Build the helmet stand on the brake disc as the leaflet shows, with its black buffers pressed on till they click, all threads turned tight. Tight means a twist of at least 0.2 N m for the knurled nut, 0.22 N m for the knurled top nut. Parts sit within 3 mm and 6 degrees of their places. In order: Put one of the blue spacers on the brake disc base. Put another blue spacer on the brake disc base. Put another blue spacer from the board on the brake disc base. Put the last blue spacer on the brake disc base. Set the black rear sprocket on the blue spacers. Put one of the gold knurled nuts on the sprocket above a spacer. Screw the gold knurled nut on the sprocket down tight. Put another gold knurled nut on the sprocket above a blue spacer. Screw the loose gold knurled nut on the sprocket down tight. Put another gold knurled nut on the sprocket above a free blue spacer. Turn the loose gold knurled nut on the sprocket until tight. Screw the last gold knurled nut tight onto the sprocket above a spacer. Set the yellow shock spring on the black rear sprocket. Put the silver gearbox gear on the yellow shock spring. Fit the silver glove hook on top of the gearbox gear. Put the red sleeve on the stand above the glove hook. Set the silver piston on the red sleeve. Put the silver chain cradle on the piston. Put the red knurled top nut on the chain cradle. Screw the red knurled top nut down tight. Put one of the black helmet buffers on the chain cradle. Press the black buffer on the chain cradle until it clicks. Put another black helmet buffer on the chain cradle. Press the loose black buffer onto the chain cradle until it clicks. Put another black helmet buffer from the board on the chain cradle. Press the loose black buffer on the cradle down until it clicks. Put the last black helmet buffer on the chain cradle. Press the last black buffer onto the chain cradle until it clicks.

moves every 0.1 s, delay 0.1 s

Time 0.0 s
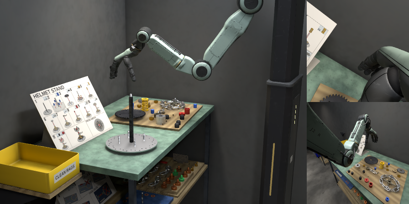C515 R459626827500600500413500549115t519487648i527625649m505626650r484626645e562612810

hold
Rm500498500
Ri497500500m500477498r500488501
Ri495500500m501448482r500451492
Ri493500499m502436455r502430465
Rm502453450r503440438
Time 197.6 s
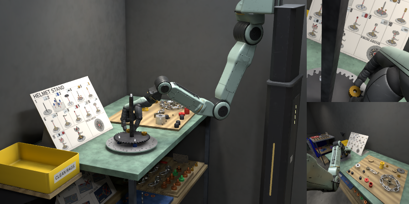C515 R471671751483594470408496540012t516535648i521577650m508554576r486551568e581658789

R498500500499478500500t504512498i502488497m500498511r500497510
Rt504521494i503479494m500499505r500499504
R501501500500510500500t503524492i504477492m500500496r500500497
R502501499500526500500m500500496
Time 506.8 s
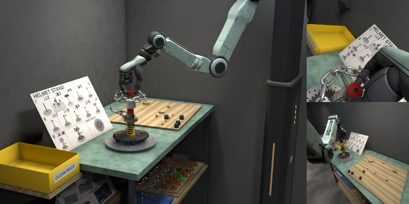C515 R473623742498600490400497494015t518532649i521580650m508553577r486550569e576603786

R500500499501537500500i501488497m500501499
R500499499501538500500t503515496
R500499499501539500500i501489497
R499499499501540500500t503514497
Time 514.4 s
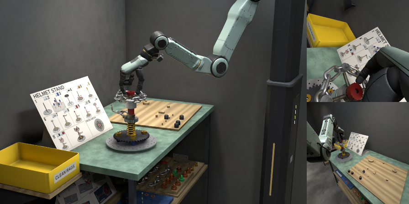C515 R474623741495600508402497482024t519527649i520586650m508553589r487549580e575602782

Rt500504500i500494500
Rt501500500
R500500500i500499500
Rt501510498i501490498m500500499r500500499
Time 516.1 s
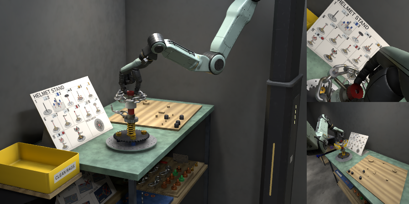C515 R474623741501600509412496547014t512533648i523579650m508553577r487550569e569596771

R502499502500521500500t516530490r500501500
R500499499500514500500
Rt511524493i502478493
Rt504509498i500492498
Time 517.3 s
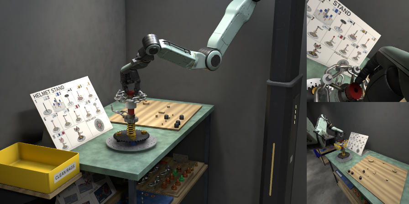C515 R474623741503600509428496570020t515529648i521584650m508553577r487550568e565591766

Ri499500500m500500507r500499507
Rm499500506r500499506
Rt501501500m499499505
Rm500500503
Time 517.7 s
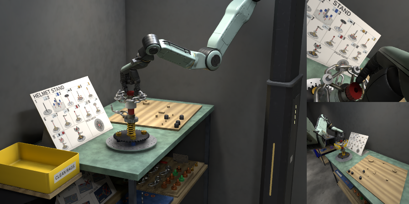C515 R474623741503600509428496570024t519526649i520586650m508553586r487548577e565591766

Rr500500501
R500500500500499500500
R500500499500487500500
R500500499500473500500
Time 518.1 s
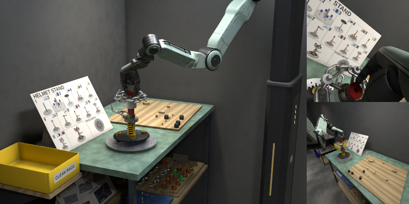C515 R474623741503600509426496567024t519526649i520586650m508552589r487548579e565591766

R501499500500467500500
R501499500500466500500
R500500500499466500500
R500500500499467500500t500502500i499499500
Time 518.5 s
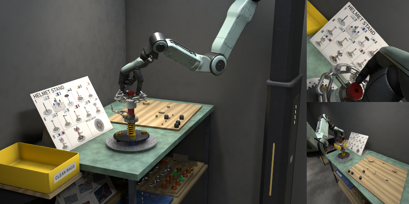C515 R474623741499600510403497524024t519527649i520586650m508552589r487548580e572598774

R500500500500479501500t500505500i500495500
R500500501500492501500t500505500
R500500500499499500500t500505500i500495500
Rt500500499i500499500
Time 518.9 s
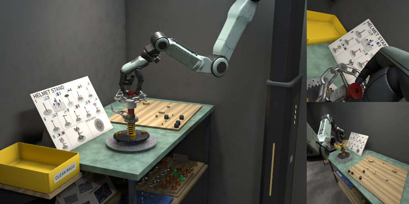C515 R474623741496599509400496498018t520530649i520583650m508552589r487548580e575601780

R500500500t501510498i502490498m500500499r500500499
Rt502521494i503479494m500500496r500500497
Rt503530491i505470490r500500496
R500500500500501500500m500500496
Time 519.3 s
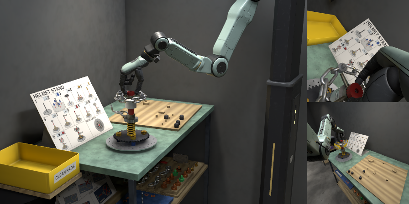C515 R474623741496600508400496499016t520532648i520581650m508553587r487548578e575602780

R500500500500508500500t503530490i505471490m500500496r500500497
R500500500500516500500m500500496r500500497
R500500500500520500500m500500496r500500497
R500500501500521500500m500500496r500501497
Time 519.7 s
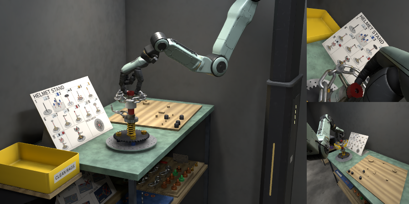C515 R474623741497600509401496515015t517533648i521580650m508553582r487548574e574601778

R500500501501521499500t508529491m500500496r500501497
R500499502501521499500
R501499501500521500500t511529491m500501498r500501497
R501499501500521500500
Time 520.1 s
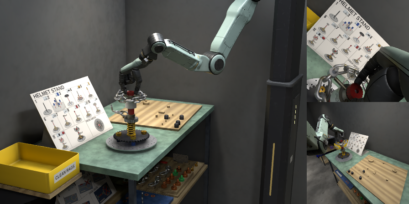C515 R474623741501600509411497545014t513533648i522579650m508553577r487549570e570597772

R501499501500522500500t515529491m500501499r500501498
R501499499500522500500
R500499498500521499500i503474490r500502499
R499499497500520499500
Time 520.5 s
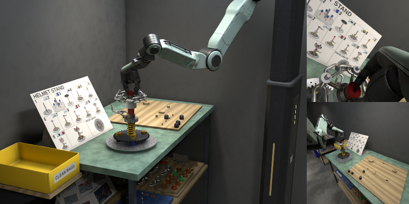C515 R475623742503600508430496571012t513534648i521578649m508554576r487550568e565592767

R497499496500513500500t514528490i504476491
Rt512522493i503481494
Rt505508498i501493498
Rt500499500i500501500
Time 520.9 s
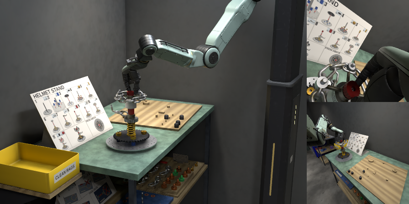C515 R476623743505600508442496581010t513536647i521577649m508554576r487552567e561587764

Rt501499500
Rt502499501
Rt503499500i500499499
Rt503498500i500501500
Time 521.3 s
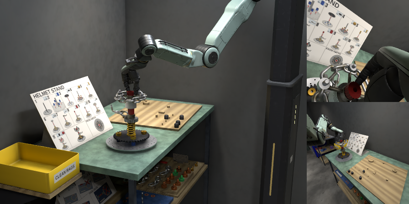C515 R475623742505600508442496581016t512533648i520581649m508554576r487552567e561587764

R499499499500500500500t504494500i500504500m500499503r500498503
Rt506493500i500505500m500499507r500497507
Rt505495501i499505501m500500507r500497508
Rt503499501i499502501m500500507r500498507
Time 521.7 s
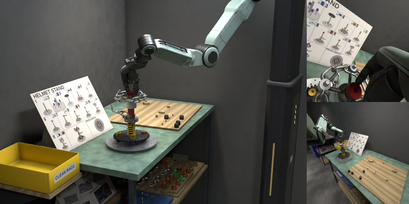C515 R474623741505600508442496581023t517526648i520585649m508553581r487549572e561586763

Rm499500506r500499505
Ri500498500m500499505r500500504
Rm500500503
Rm500500502
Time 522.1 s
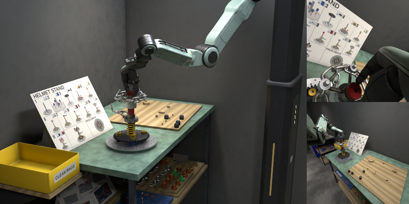C515 R474623741505600508442496581024t519526649i519586650m508552588r487548579e561586763

R500500500500498500500
R500500499500486500500
R500500498499473500500
R500500499499466500500
R501500500500465501500
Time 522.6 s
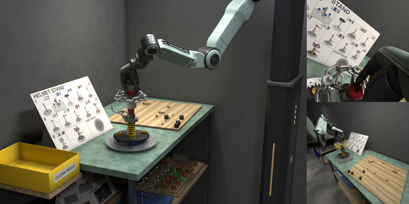C515 R474623741504600509426497567024t519526649i519586650m508552589r487548579e565591767

R501500500500465501500
R500500500500464500500
R500500500499464500500
R501500500499466500500t500502500i500497500
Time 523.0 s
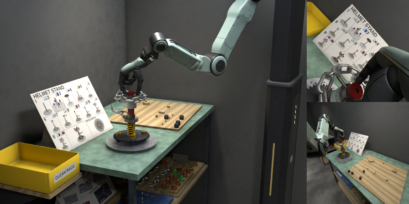C515 R474623741499599510402497519024t519526649i519586650m508552589r487548579e573599776

R501500501499478501500t501505500i501494500
Rt500505500i501494500
Rt500505500i500497500
R500500499t500501500
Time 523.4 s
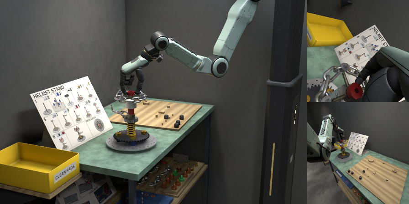C515 R474623741495600508401496486018t520530649i520583651m508552589r487548579e575602782

Rt501512497i502486496m500500499r500500499
Rt503525492i504473491m500500496r500500496
Rt504535487i506464486
R500499500500501500500m500500496r500500496
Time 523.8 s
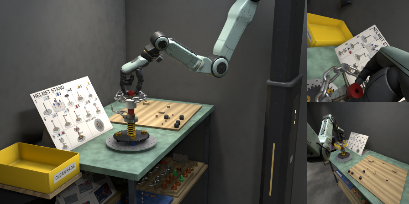C515 R474623741495600508401496487016t519532648i520581650m508552588r487548578e575602782

R500499499500508500500m500500496r500500497
R498499501500516500500t506534488i490473488m500500496r500500497
R496498504501521500500t505531489i489481492m500500496r500501497
R495498506501522500500t505529489m500500496r500501497
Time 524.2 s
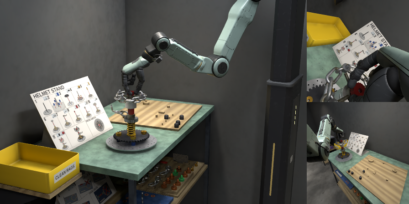C515 R476623739496600508400497498000t518539647i536562646m508552582r487549573e575602780

R493499508500522500500t505527489i495490495m500500496r500501497
R493500508500522500500t507526490i501487494m500500497r500501497
R496500507501522500500m500501498
R498500505501522500500t505493504i496519508m500500512r500499510
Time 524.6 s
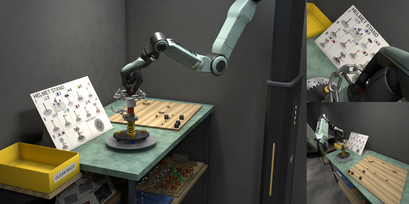C515 R475623740500600509405497530000t514546645i525552642m508552578r487550570e572598774

R498501505500522500500i497516508r500498511
R498501507500522500500i497514508
R498502508501522500500t505498501i497513507
R498502508501521499500i498510506
